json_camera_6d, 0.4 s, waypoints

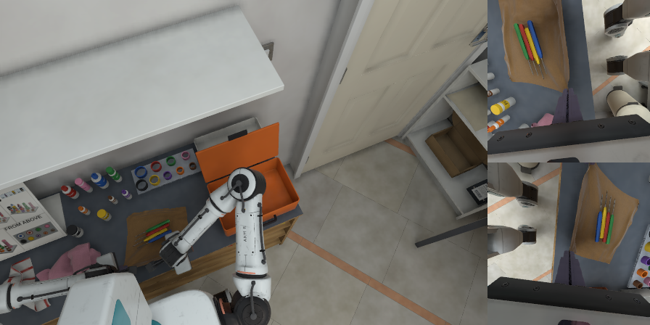R -219 323 1170, -6 24 97, -35 -91 21, 2. L -437 392 1170, -6 22 97, 35 92 -19, 2. Base. Camera 1281, -1 -40 -91
{"right": {"position": [-0.219, 0.323, 1.170], "rotation": [-0.933, 0.330, -0.142, -0.355, -0.912, 0.206], "gripper": 0.002}, "left": {"position": [-0.437, 0.392, 1.170], "rotation": [0.933, -0.333, 0.136, 0.354, 0.917, -0.185], "gripper": 0.002}, "base": [0.000, 0.000, 0.000]}

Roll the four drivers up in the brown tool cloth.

{"right": {"position": [-0.207, 0.353, 1.169], "rotation": [-0.933, 0.332, -0.139, -0.356, -0.909, 0.217], "gripper": 0.003}, "left": {"position": [-0.436, 0.401, 1.173], "rotation": [0.932, -0.335, 0.135, 0.359, 0.902, -0.239], "gripper": 0.003}, "base": [0.000, 0.000, 0.000]}
